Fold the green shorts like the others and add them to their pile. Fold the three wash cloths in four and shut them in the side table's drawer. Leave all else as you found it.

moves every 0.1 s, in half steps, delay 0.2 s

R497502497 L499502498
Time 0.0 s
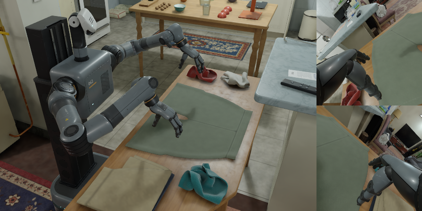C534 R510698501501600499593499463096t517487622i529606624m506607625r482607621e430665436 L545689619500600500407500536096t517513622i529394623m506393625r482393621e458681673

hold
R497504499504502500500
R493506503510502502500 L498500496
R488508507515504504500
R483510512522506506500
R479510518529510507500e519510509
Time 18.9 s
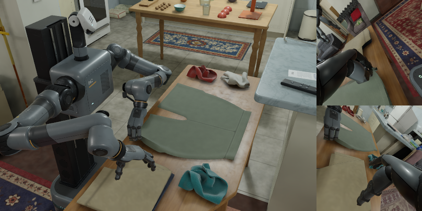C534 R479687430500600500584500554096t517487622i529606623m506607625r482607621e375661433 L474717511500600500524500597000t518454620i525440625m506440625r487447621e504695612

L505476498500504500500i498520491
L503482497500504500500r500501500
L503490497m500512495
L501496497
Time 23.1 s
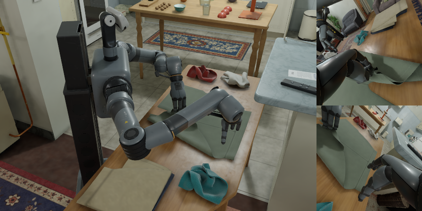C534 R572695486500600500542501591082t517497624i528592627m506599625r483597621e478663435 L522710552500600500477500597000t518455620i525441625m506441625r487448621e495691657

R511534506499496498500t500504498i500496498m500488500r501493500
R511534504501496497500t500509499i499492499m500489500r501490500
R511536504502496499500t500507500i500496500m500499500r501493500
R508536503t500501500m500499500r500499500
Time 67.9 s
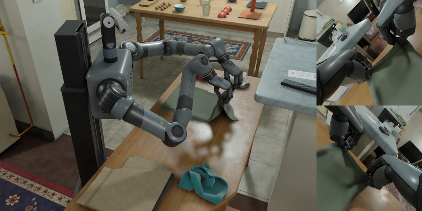C534 R577692547509599494597490476000t518545620i525560625m506560625r487553621e513696486 L594694578509599496426510566000t518452619i525439625m506442624r487447621e509674658

R480488504499502498500e514450477 L482486510499502498500
R487496501500502500500e508472488 L489494505
hold
hold
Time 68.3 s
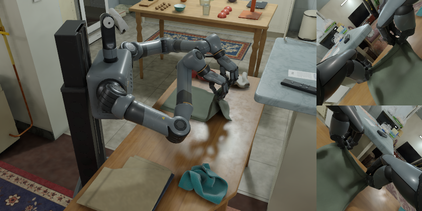C534 R572688550511599492596487475000t518545620i525560625m506560625r487553621e517686483 L590689581511599494427512567000t518452619i525439625m506442624r487447621e505673662

hold
hold
hold
hold
B499500501
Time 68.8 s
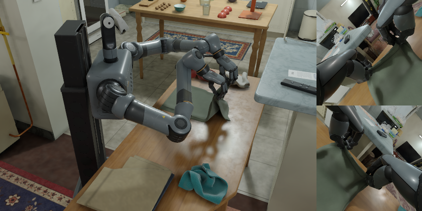C534 R572688550511599493596488475000t518545620i525560625m506560625r487553621e517685482 L589689581511599494427512568000t518452619i525439625m506442624r487447621e505673662

B491500505
B477500513
B462499521
R487494501 L487490506 B451499527
L492494506499498498500 B442499529
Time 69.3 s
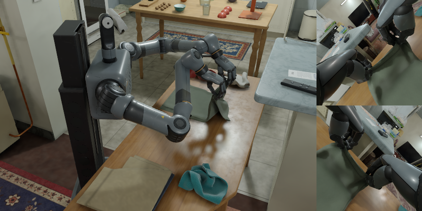C534 R569689552510599493596488476000t518545620i525560625m506560625r487553621e514685484 L586690583511599495426511566000t518452619i525439625m506442624r487447621e499673663

R497506473 B441499530
B444499529
B453499528
B466499521
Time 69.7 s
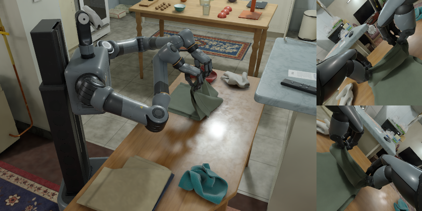C534 R542686567513599492598486485000t518545620i525560625m506560625r487553621e495686487 L556687599513599494421514560000t518452619i525439625m506442624r487447621e470673666

B480500511
R496500500 L497500503
hold
hold
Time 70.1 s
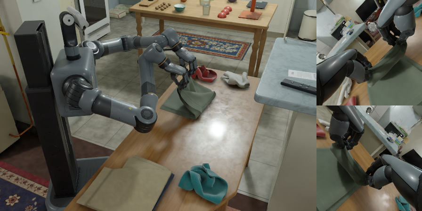C534 R526687573513599494599487492000t518545620i525560625m506560625r487553621e484687492 L538688606513599496417513554000t518452619i525439625m506442625r487447621e446673669

hold
hold
L496498502
hold
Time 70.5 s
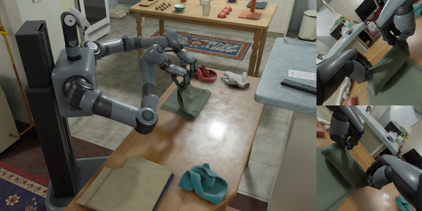C534 R528688570512599494599488490000t518545620i525560625m506560625r487553621e484687491 L541689603512599496417512555000t518452619i525439625m506442625r487447621e448673668

hold
hold
R495500498 L495500498
L497500497
